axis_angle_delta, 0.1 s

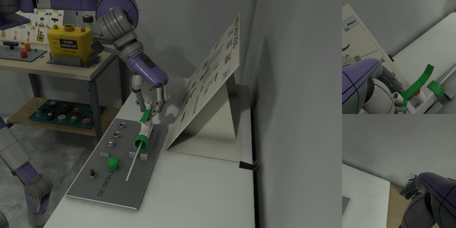R 520 -185 417, 0 0 -100, 100 0 0, 96, tips 15 -12 123, 21 106 124, 4 106 125, -13 107 122. L 592 176 100, 2 -11 -99, -99 -11 -1, 15, tips 16 -31 124, 23 -62 125, 6 -60 125, -11 -43 56. Camera 950 -343 508, -41 72 -56, 86 51 3

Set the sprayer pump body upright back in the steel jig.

right position: 0.0 0.0 0.0
left position: -0.2 0.0 -0.4; rotation: 0.43 -0.89 -0.12 0.6; gripper: 0.1; thumb: 0.0 -1.7 -0.6; index: -0.1 0.9 -0.3; middle: 0.0 0.9 -0.3; ring: 0.0 0.0 0.0
